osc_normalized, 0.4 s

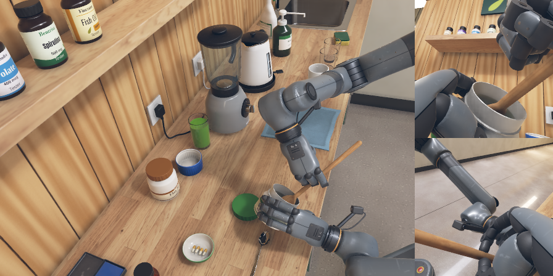R 508 -148 1061, -44 9 -90, 34 94 -8, 0, tips 17 34 107, 25 54 109, 6 45 63, -14 42 56. L 627 -157 1004, 34 -90 -26, -69 -6 -72, 86, tips 17 11 122, 28 -92 126, 6 -93 126, -17 -91 121. Camera 905 314 1721, -19 -74 -65, -93 34 -11

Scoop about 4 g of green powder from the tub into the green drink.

[0.019, 0.004, -0.065, 0.015, -0.218, 0.000, 1.00, 0.000, 0.000, 0.000, 0.000, 0.000, 0.000, 0.000, 0.000, 0.000, 0.000, 0.000, 0.000, 0.000, 0.000, 0.000, 0.000, 0.000, 0.000, -0.49, 0.000, 0.000, 0.000, 0.000, 0.000, 0.000, 0.000, 0.000, 0.000, 0.000, 0.000, 0.000]
